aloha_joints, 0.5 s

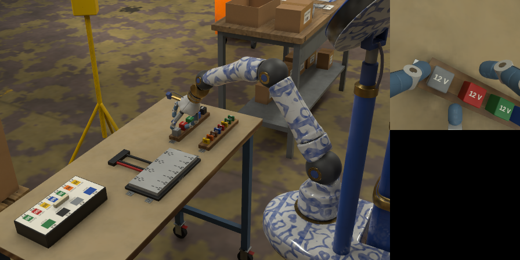R joints 13 33 -2 84 15 33 66, 694 -127 69, 53 0 -85, -1 -100 0, 61, tips 0 -39 147, 33 20 147, -33 19 147. Torso joints 422. Base. Camera -268 1288 1023, 46 -73 -50, -86 -51 -3
[0.227, 0.568, -0.029, 1.474, 0.267, 0.573, 1.150, 0.43, 0.000, -0.039, 0.147, 0.033, 0.020, 0.147, -0.033, 0.019, 0.147, 0.422, 0.000, 0.000, 0.000]

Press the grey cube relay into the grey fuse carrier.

[0.240, 0.589, -0.017, 1.498, 0.279, 0.527, 1.127, 0.35, 0.000, -0.032, 0.147, 0.027, 0.016, 0.147, -0.027, 0.016, 0.147, 0.422, 0.000, 0.000, 0.000]
